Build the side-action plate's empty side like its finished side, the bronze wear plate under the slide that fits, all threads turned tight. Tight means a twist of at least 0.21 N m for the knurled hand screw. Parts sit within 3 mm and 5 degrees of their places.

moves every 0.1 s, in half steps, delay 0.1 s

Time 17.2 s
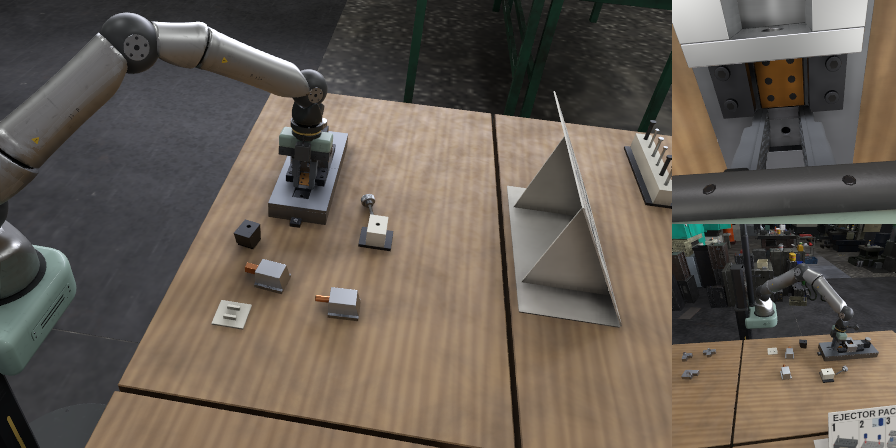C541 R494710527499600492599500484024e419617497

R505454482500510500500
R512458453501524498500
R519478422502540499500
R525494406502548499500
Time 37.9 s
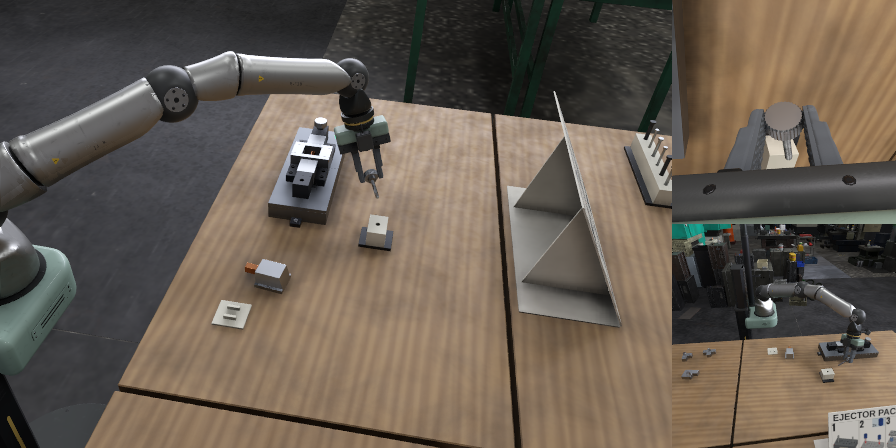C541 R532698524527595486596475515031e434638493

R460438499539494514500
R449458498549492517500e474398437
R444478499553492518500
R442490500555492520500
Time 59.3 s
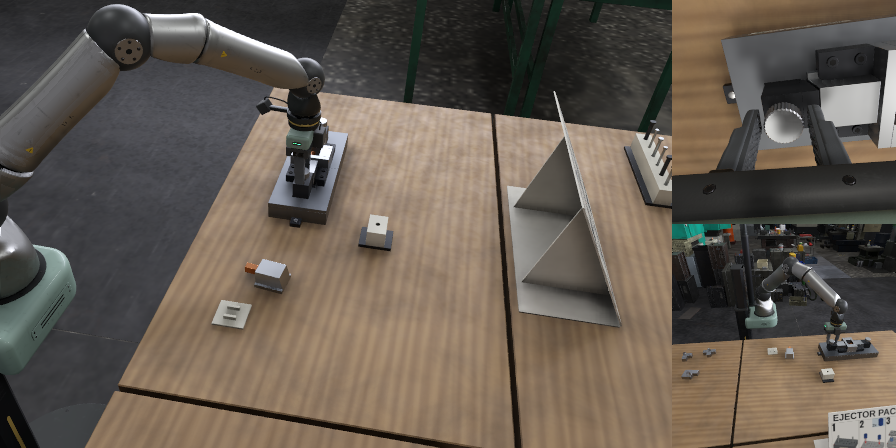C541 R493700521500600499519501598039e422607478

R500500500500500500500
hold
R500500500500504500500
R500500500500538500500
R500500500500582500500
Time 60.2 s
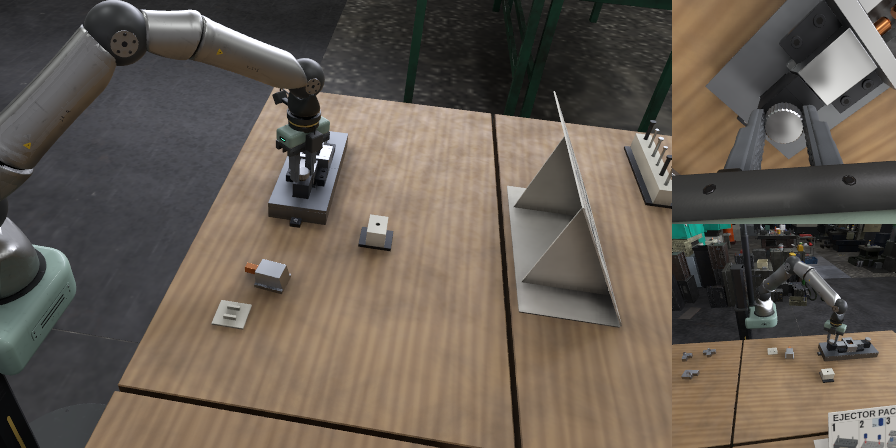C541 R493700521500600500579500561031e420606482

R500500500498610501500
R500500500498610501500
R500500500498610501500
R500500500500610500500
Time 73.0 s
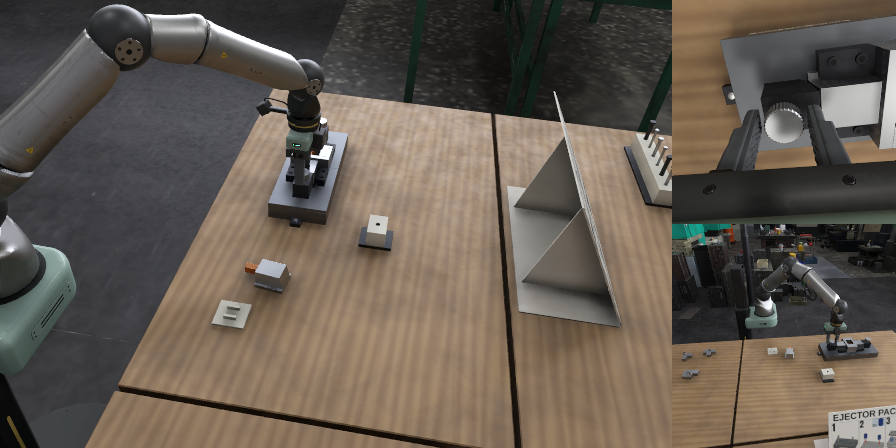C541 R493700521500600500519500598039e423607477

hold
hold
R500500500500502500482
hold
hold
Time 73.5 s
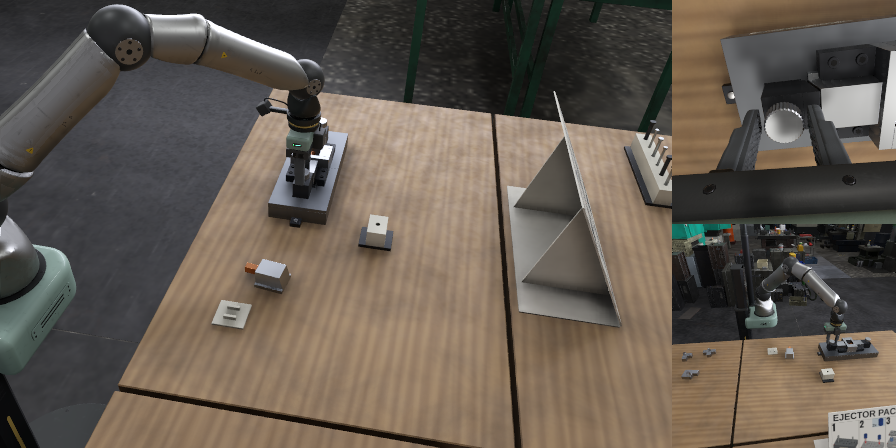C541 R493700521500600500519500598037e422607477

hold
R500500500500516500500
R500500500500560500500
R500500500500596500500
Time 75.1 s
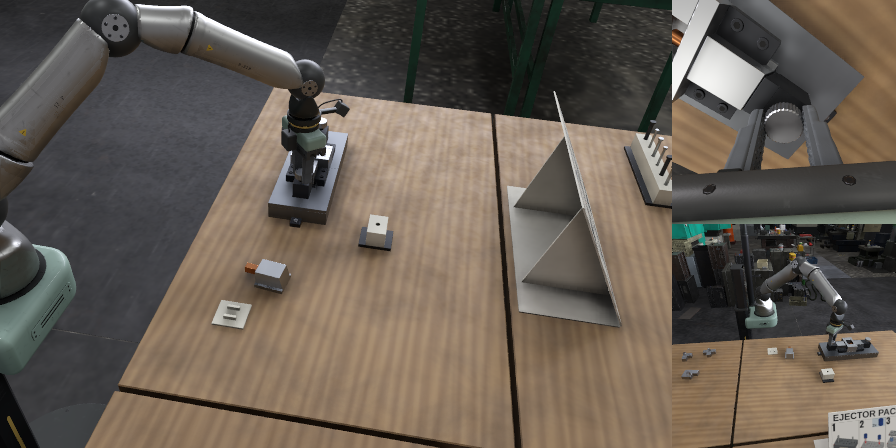C541 R493701521500600500552500415031e413609495

R500500500498610501500
R501500502498608501500
R501500502498608501500
R501500502498610499500
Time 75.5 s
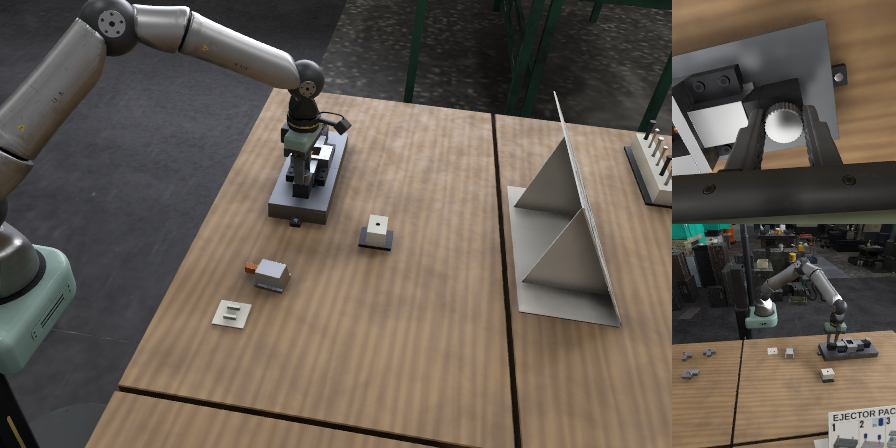C541 R493701521500600500472500404031e411611500

R500500500498610499500
R501500502498610501500e488524530
R501500502500608500500
R501500502498608501500
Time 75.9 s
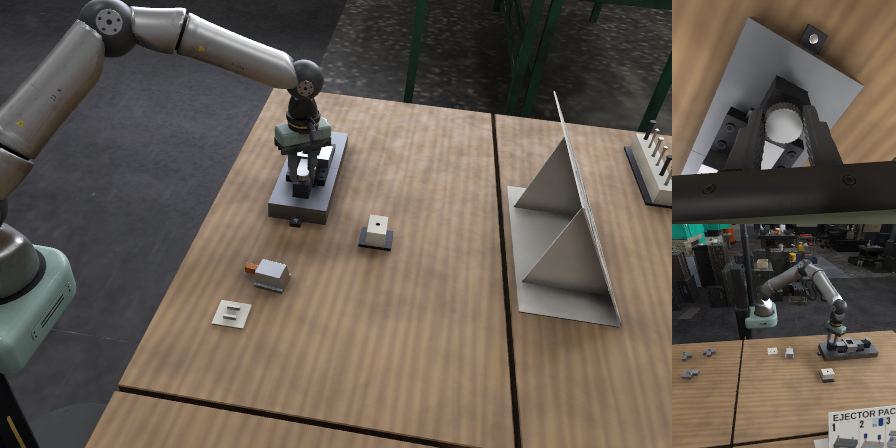C541 R493701521500600500406500467031e408615506

R501500502500610500500
R501500502500602500500
R501500502500584500500
R500500500500568500500
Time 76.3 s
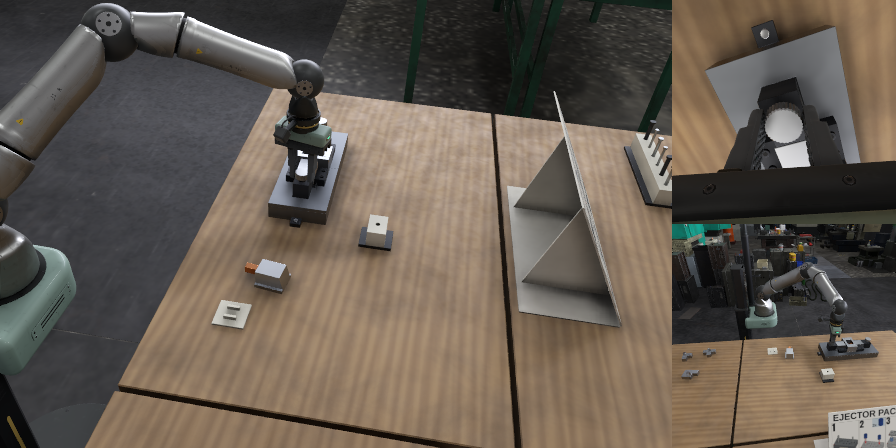C541 R493701521500600500411500545031e406619511

R499500498501552502500e496514514
R498500499500538500500
hold
hold
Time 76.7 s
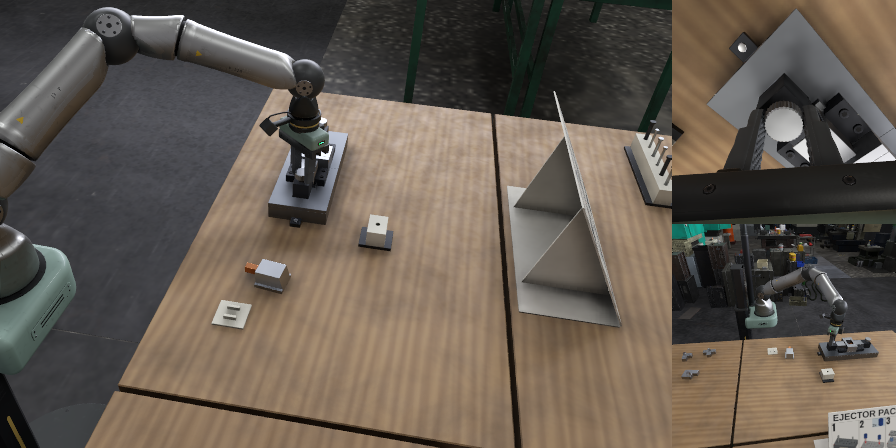C541 R493701521500600500435500576031e405622514

R498500501501504502515
hold
hold
R499500498500500500500
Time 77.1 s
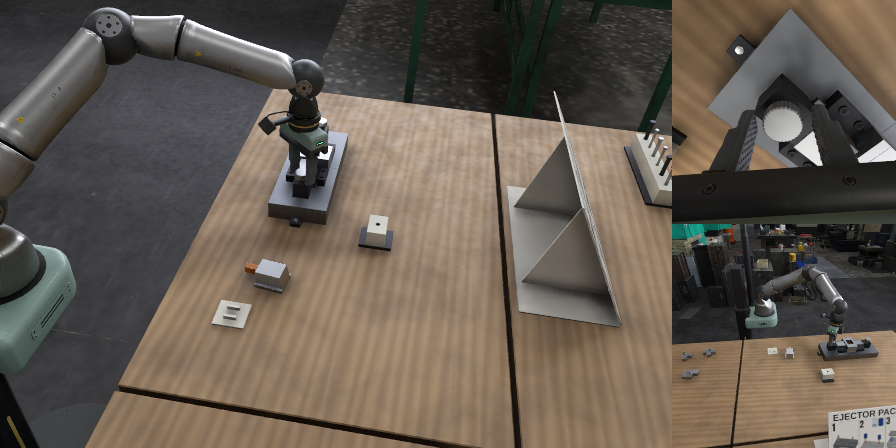C541 R493701521500600500437500578046e405622514

R501498498
R500478500
R500452500
R500430500
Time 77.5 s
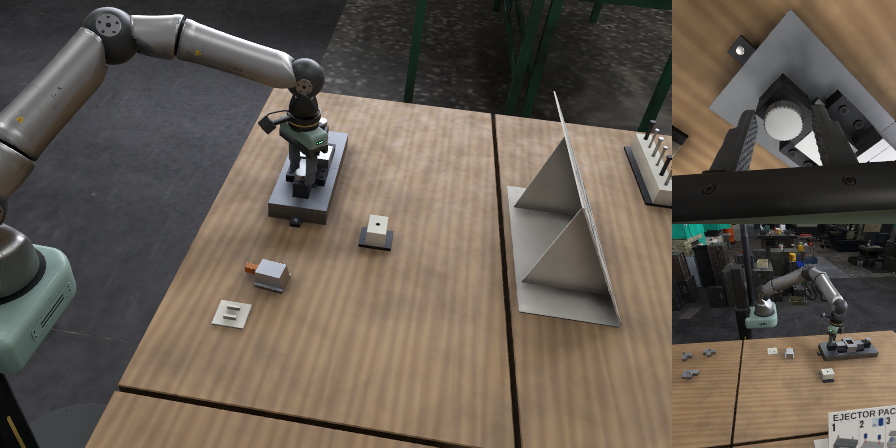C541 R493699521500600500437500578046e405621513

R500422500
R500428500
R501440502
R500462500
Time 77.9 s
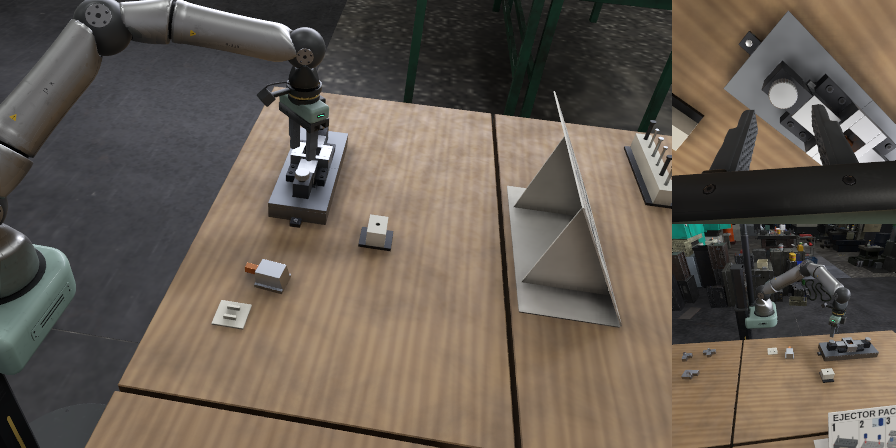C541 R493683521500600500437500578046e404616510

R500486500
hold
hold
hold
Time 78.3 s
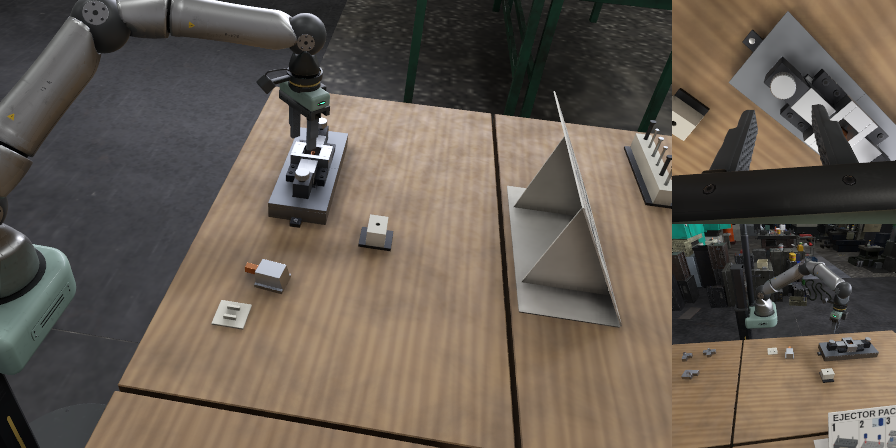C541 R493678521500600500437500578046e404614509

hold
hold
hold
hold
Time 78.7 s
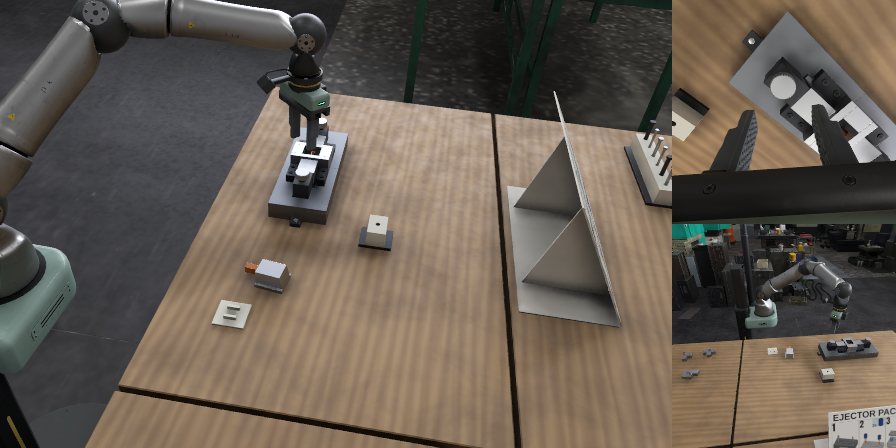C541 R493678521500600500437500578046e404614509

hold
hold
hold
hold
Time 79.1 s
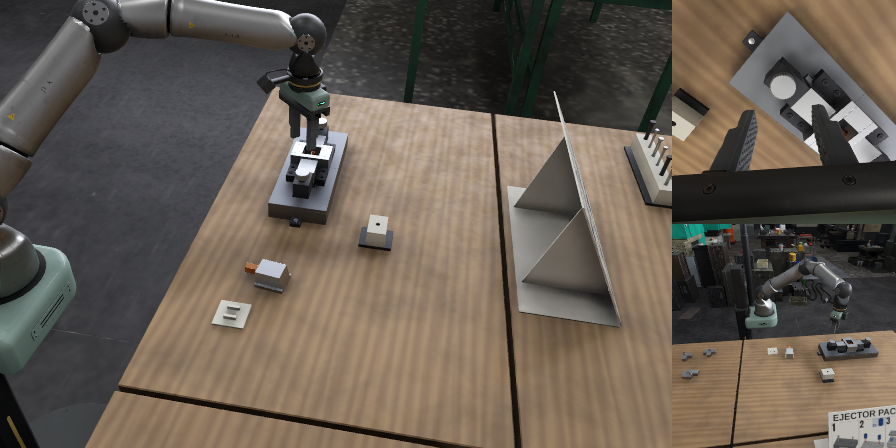C541 R493678521500600500437500578046e404614509

done
